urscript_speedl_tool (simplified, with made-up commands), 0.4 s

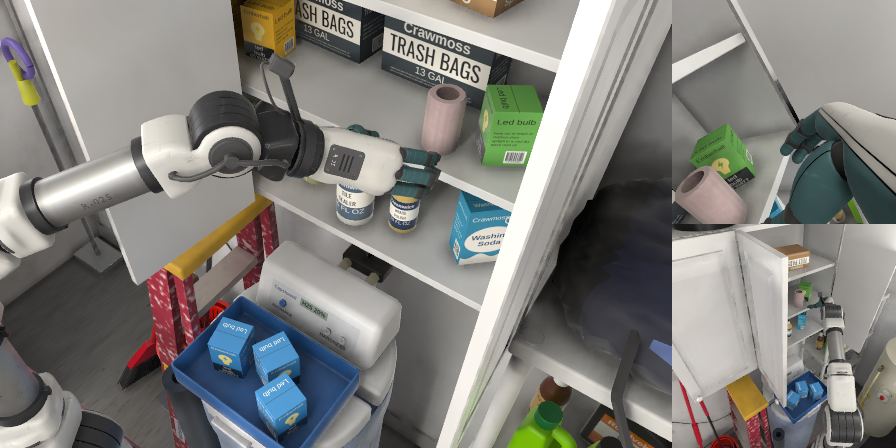R 88 479 586, 49 50 71, 82 0 -57, 72, tips 15 3 125, 21 90 126, 4 90 125, -13 91 122. Camera 1991, 1 73 69, 100 -1 0

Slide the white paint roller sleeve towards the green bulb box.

halt
